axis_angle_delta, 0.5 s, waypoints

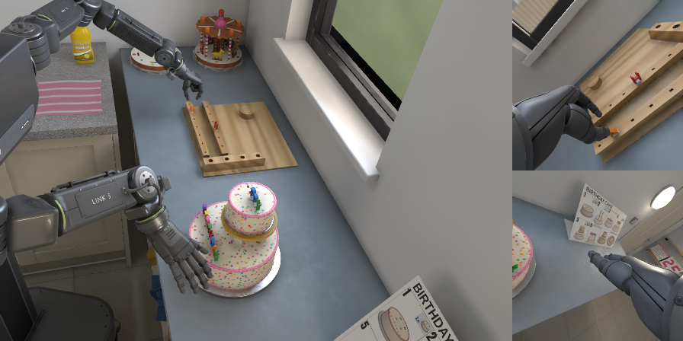R 545 -178 1131, 0 0 -100, 90 -43 0, 26, tips 58 74 72, 27 109 92, 5 116 97, -17 109 93, -38 93 80. L 388 650 986, 0 0 -100, -91 -41 0, 11, tips 13 -23 105, 13 -55 105, 6 -37 62, -8 -33 55, -18 -33 50. Base. Camera 678 -719 1909, -1 75 -67, 98 12 12

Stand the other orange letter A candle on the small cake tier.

right position: 0.0 -0.1 0.0; rotation: 0.97 -0.06 -0.25 0.5; gripper: 2.6; index: 0.0 0.0 0.0; middle: 0.0 -0.1 0.1; ring: 0.0 0.0 0.0; little: 0.0 -0.1 0.0
left position: -0.6 1.4 -1.3; rotation: 0.96 -0.05 0.28 0.4; gripper: 1.1; thumb: 0.0 0.0 0.0; index: 0.0 0.0 0.0; middle: 0.0 0.0 -0.1; ring: 0.0 -0.1 -0.1; little: 0.0 0.0 0.0
base: 0.0 0.0 0.0
